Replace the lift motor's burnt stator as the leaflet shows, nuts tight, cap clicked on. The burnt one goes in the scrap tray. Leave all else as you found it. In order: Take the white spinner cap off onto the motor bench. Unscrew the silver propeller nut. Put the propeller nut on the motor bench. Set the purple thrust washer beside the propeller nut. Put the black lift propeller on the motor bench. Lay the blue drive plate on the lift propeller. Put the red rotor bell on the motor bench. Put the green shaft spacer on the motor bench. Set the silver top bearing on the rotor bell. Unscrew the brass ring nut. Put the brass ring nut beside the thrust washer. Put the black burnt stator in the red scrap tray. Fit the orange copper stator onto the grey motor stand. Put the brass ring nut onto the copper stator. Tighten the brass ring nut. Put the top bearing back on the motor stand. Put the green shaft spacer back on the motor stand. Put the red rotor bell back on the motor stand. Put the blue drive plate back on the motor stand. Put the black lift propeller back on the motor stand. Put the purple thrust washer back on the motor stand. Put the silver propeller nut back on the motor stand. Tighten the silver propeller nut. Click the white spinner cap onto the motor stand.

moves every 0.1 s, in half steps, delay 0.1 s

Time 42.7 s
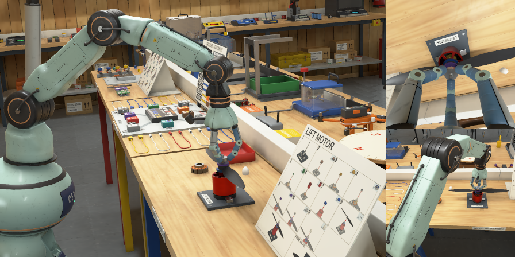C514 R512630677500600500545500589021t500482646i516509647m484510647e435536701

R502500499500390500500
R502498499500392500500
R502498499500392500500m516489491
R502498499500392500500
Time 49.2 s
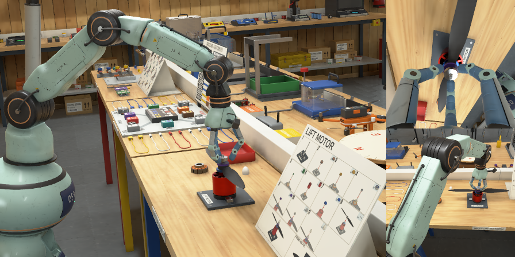C514 R513630677500600500400500508032t500476646i521512647m479512647e435536701

R500500500500494500500m504497500
R500500500500494500500t500505500i495497500m505498500
R500498500500494500500t500501500i495497500m501500500
R500500500500488500500i499499500
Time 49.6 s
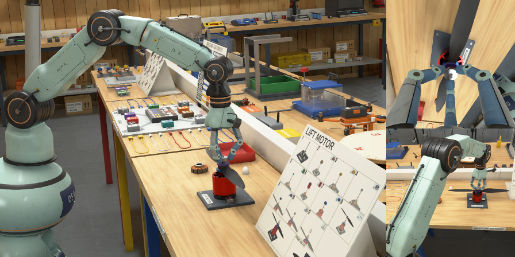C514 R513630677500600500400500504024t500480647i517510648m482510647e435536701

R500500500500454500500t500505497i493496496m508496496
R500500500500416500500t500510495i489493493m513493493
R500500500500400500500i488492493m515492493
R500498500503396501500t500511495i487492492m516492492
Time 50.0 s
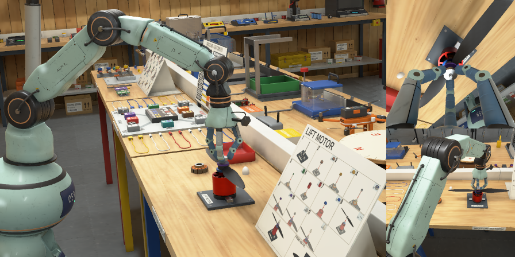C514 R513631677500600500412500452022t500481646i515509647m482509646e435536701

R500498500503396501500t500512495i485491492m517492492
R500498500500396500500t500513494i485490491m518492491
R500498500500394500500m518493491
R500498500500396500500
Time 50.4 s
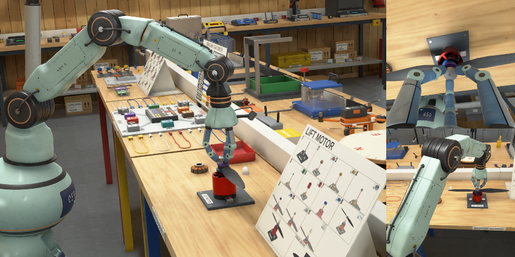C514 R513630677500600500472500404021t500481646i515509646m482508646e436536701

R500498500502396499500
R500498500502396499500
R499498498500396500500
R499498498500396500500
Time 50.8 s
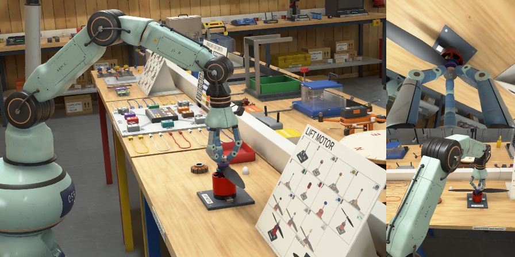C514 R513630677500600500549500413021t500481646i515509646m483508646e435536701

R499498498500396500500
R499498498500394500500
R499498498500394500500
R499498498500394500500
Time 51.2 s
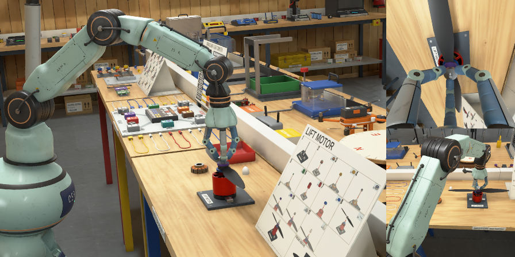C514 R512630677500600500596500474021t500481646i516509646m483508646e435535701

R499498498500394500500
R499498498501396502500
R499498498501396502500
R501498497500396500500
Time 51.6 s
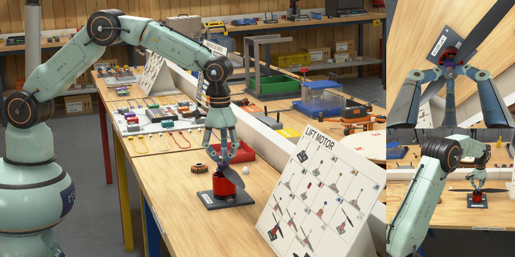C514 R512630677500600500586500550021t500482646i516509646m483509646e435536701

R501498497500394500500
R501498497500396500500
R502498499500396500500
R500498500500396500500
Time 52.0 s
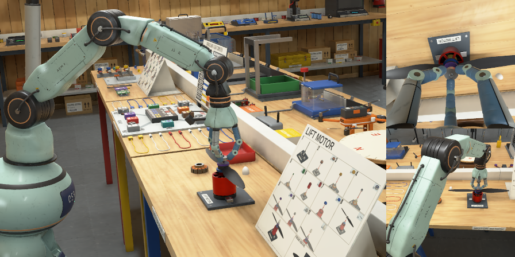C514 R512630677500600500534500594021t500482646i516509647m484509646e435536701

R500498500500396500500
R500498500500396500500t500511495i483489490m517493492
R500498500500396500500
R500498500500402500500
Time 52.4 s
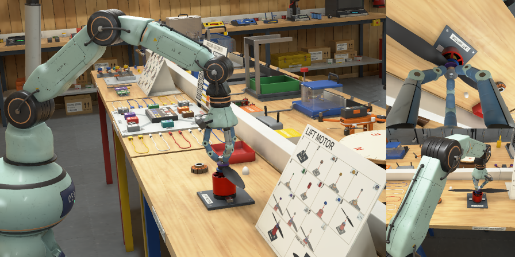C514 R513630677500600500448501585021t500482646i517509647m484510646e435536701

R500498500500440500500
R500496500500478500500
hold
Rm515491492
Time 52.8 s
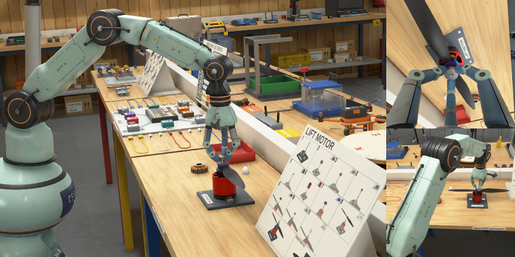C514 R513629677500600500427501568021t500482646i517508647m484511646e435535701

hold
hold
R500476500i482491490m515491492
R500454500
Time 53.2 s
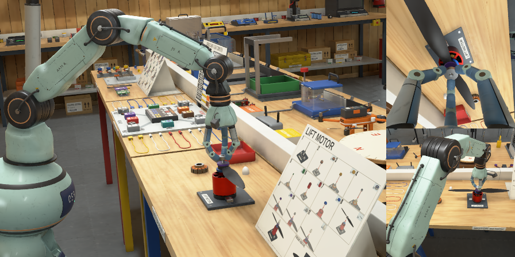C514 R513629677500600500427500568021t500482646i517508647m484510646e435535701

R499444498
R497452503
R479470527501506502500
R460490552501512502500
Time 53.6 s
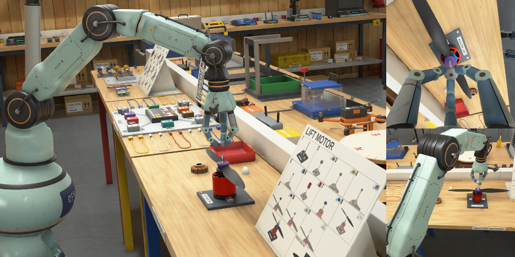C514 R511618679500600500428500569021t500482646i516509646m484510646e431530703

R451498563500514500500
R449500566500514500500
R445502572500514500500
R441506579500516500500
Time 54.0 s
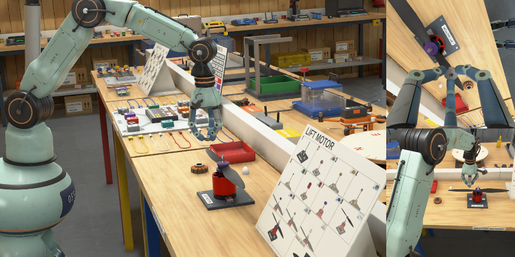C514 R500618694501600499436501577021t500482646i516509646m484509646e421520710

R438510582501518502500
R436514583503518501500
R438520582503516501500
R439526580501516502500
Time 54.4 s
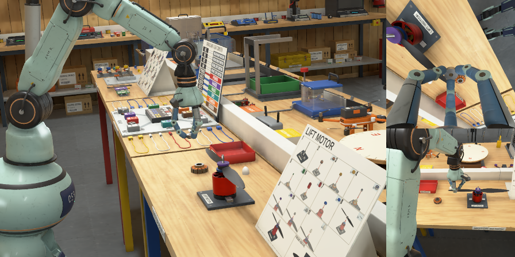C514 R486621712500600500447500585021t500482646i516509646m484509646e412514717

R440538577500518500500
R445548572500516500500
R451558563501516502500
R457572557503518501500
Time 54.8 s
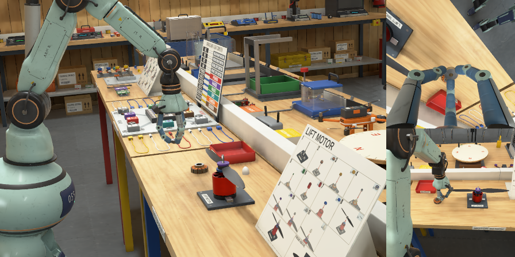C514 R474632728500600499458501591021t500482646i516509646m484509646e409512722

R466586544502520499500i482491490
R474592531502520499500
R486588517500514500500
R497576505
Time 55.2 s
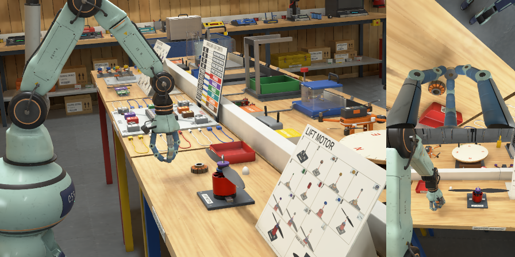C514 R468649735500600500470500595021t500482646i516509646m483509646e416516726

R500558500
R500536500502500499500
R497518499
R499506498
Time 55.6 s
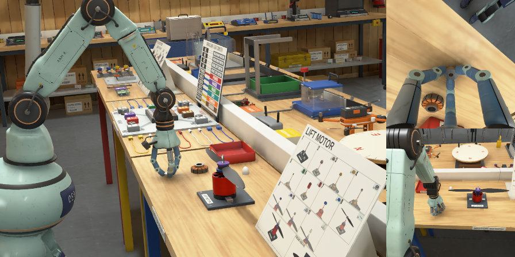C514 R468660736500600500471500596021t500482646i516510646m483509646e425523727

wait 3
R500502500
hold
hold
R500500500t500509496i487493493m512494494
Rt500503499i495497498m504498498
Rt500499500i501500500m499501500
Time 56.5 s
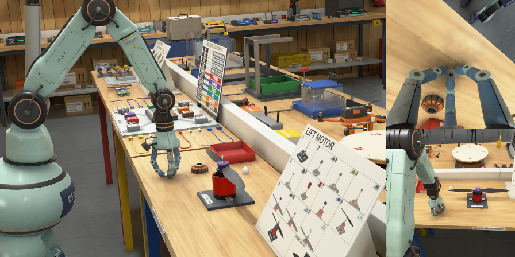C514 R468660736500600500471500596021t500482646i516510646m483509646e425523727

R501494502t500497500i503502500m497501500
R501474502t500495500i504502500m496502500
R502450499t500486500i512507500m489507500
R506426492500506500500t500488500m490506500
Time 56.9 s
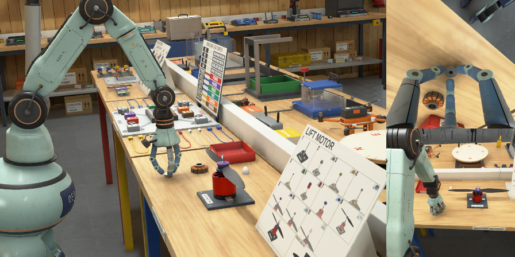C514 R469655736500600500471500596033t500476646i521512647m478512647e421520727

R512410484500514500500i508504500m493505500
R522408470500518500500
R533416458500516500500
R544428445501516502500
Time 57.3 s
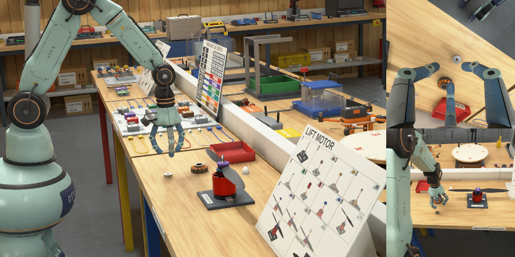C514 R473635729501600500482500598050t500467646i529516647m472516647e410513723

R549442435499516503500
R555456428498516501500
R560464425500516500500
R562474422500516500500
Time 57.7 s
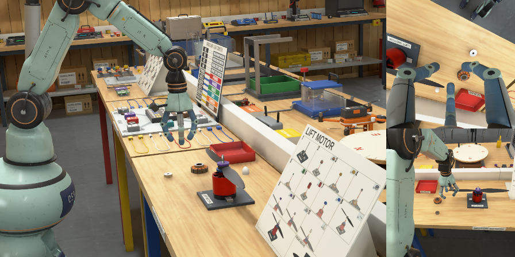C514 R485624714500600501494499600050t500467646i529516647m471517647e412514717

R561480420498518501500
R561486420498516501500
R561490420499516498500
R563496420499516498500
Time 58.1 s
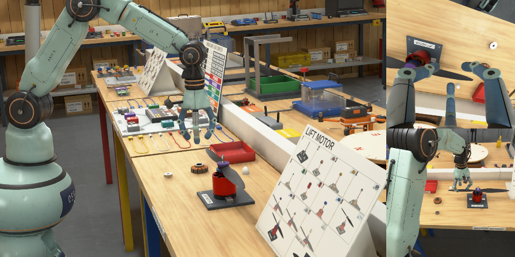C514 R498621696500600501507499600050t500467646i529516647m471517647e421520711

R563500420497516499500
R563508420497516499500
R557520428499516498500
R534544456499510498500
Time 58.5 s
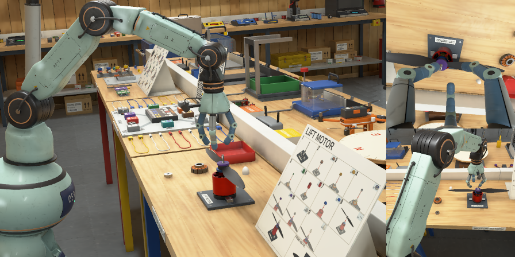C514 R511622679500600500519500598050t500467646i529516647m471517647e432532702

R512564486
R500556500
R499538503
R500520500
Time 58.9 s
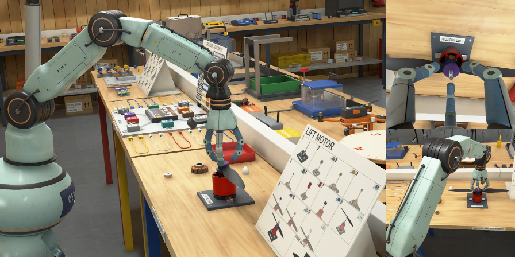C514 R513634677500600500521500598050t500467646i529516647m471517647e436537700

R500506500
hold
hold
Rt500504500i495498500m504497500
hold
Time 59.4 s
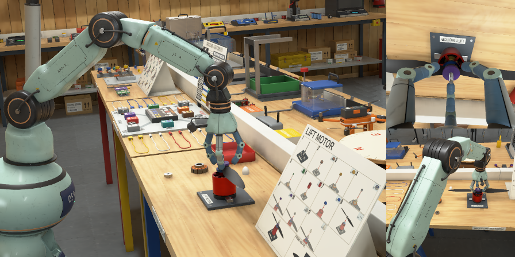C514 R513634677500600500521500598050t500467646i529516647m471517647e436537700

Ri495498500m504497500
Rt500504501i496497500m504498500
Rt500504501i496497500m504498500
Rt500504500i496497500m504498500
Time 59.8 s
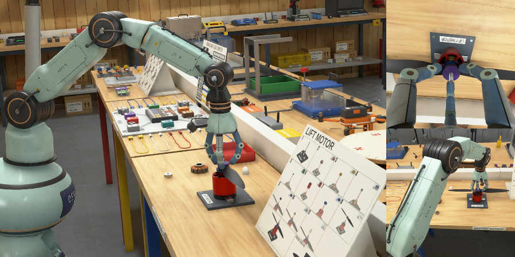C514 R513634677500600500521500598037t500473647i523513647m477513647e436537700

Rt500506500i495497500m504498500
Rt500506500i499500500m505498500
Rt500505500m501500500
Rt500502499i495498498m504498498
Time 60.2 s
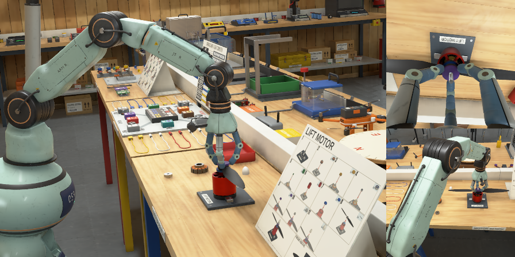C514 R513634677500600500521500598032t500478647i522513647m479512647e436537700

Rt500504497i490494496m507495496
hold
Ri492495497m506496497
R500500500
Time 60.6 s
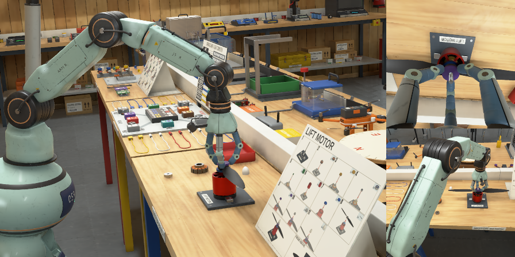C514 R513634677500600500520500598030t500477646i520512647m480512646e436537700

Rm506497498
hold
Rt500505499m507497498
R500486500m507496498
R500464500t500505498m507496497
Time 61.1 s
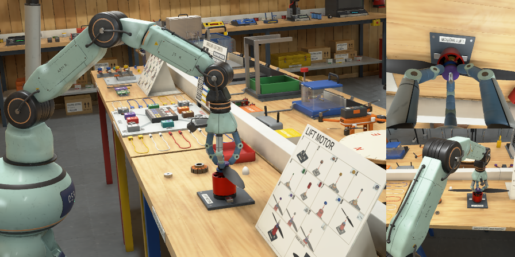C514 R513634677500600500521500598030t500477646i520512647m480512646e436537700

R500444500t500506498i492495497
R500434500501502502500
R491442511501504502500m507496497
R476472530500506500500
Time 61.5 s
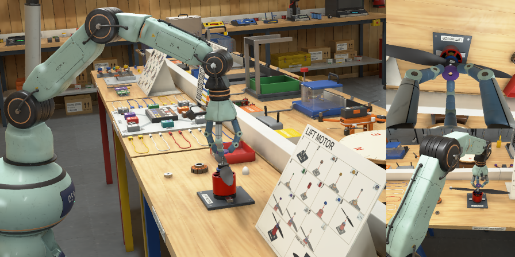C514 R512622677500600500522500598030t500477647i520511647m480512646e433532702

R466490544500510500500t500507497i491495496m508495497
R463494549500512500500
R457496557501512502500i491494496
R444500570501516502500
